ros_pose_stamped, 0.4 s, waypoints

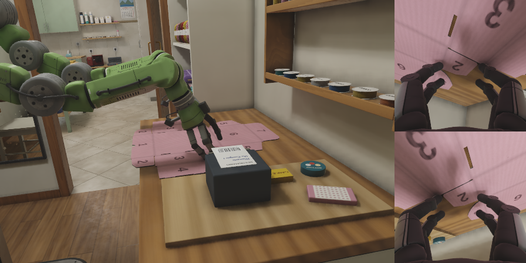R 737 -148 871, 46 0 -89, 36 91 19, 66, tips 18 -42 147, 18 41 147, -18 41 147, -18 -41 147. L 735 160 871, 43 1 -90, -39 90 -18, 66, tips 18 42 147, 18 -40 147, -18 -40 147, -18 40 147. Base. Camera 580 -942 1193, 14 94 -32, 98 -16 -6
right_pose: {position: {x: 0.7373, y: -0.1484, z: 0.8713}, orientation: {x: 0.203, y: 0.950, z: 0.052, w: 0.230}}
right_gripper: {position: 0.0663}
right_thumb: {thumb_x: 0.0180, thumb_y: -0.0418, thumb_z: 0.1468}
right_index: {index_x: 0.0184, index_y: 0.0405, index_z: 0.1467}
right_middle: {middle_x: -0.0184, middle_y: 0.0405, middle_z: 0.1467}
right_ring: {ring_x: -0.0184, ring_y: -0.0405, ring_z: 0.1467}
left_pose: {position: {x: 0.7345, y: 0.1596, z: 0.8707}, orientation: {x: -0.217, y: 0.950, z: -0.045, w: 0.218}}
left_gripper: {position: 0.0665}
left_thumb: {thumb_x: 0.0182, thumb_y: 0.0421, thumb_z: 0.1468}
left_index: {index_x: 0.0184, index_y: -0.0404, index_z: 0.1469}
left_middle: {middle_x: -0.0184, middle_y: -0.0404, middle_z: 0.1469}
left_ring: {ring_x: -0.0184, ring_y: 0.0405, ring_z: 0.1468}
base: {forward: 0.0000, left: 0.0000, turn_left: 0.000}

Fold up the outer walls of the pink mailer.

right_pose: {position: {x: 0.6780, y: -0.1563, z: 0.8668}, orientation: {x: 0.205, y: 0.964, z: 0.038, w: 0.165}}
right_gripper: {position: 0.0661}
right_thumb: {thumb_x: 0.0184, thumb_y: -0.0413, thumb_z: 0.1468}
right_index: {index_x: 0.0184, index_y: 0.0408, index_z: 0.1468}
right_middle: {middle_x: -0.0184, middle_y: 0.0408, middle_z: 0.1468}
right_ring: {ring_x: -0.0184, ring_y: -0.0409, ring_z: 0.1468}
left_pose: {position: {x: 0.6775, y: 0.1517, z: 0.8672}, orientation: {x: -0.220, y: 0.961, z: -0.035, w: 0.163}}
left_gripper: {position: 0.0649}
left_thumb: {thumb_x: 0.0184, thumb_y: 0.0406, thumb_z: 0.1463}
left_index: {index_x: 0.0184, index_y: -0.0408, index_z: 0.1469}
left_middle: {middle_x: -0.0184, middle_y: -0.0408, middle_z: 0.1469}
left_ring: {ring_x: -0.0184, ring_y: 0.0408, ring_z: 0.1469}
base: {forward: -0.0001, left: 0.0002, turn_left: 0.000}
